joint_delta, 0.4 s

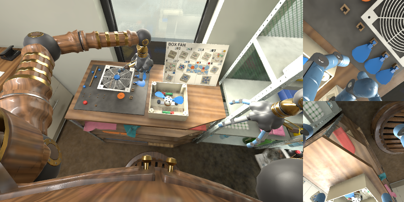R joints -69 -55 90 144 73 -109 -75, 366 -420 213, 9 15 -99, -25 96 12, 195, tips 0 -110 179, 109 0 179, 0 109 179, -109 0 179. L joints 34 82 -100 98 79 -86 -23, 677 129 146, -2 9 -100, -3 100 9, 106, tips 0 151 152, 25 0 179, 0 26 114, -25 0 179. Torso joints 413. Base. Head 6 60. Camera 101 4 820, 49 5 -87, 10 -100 0

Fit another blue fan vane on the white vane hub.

R500500500499500500500500t500500500i500500500m500500500r500500500 L530472464437467547416499t500500500i500500500m500500500r500500501 B500500500 E499500
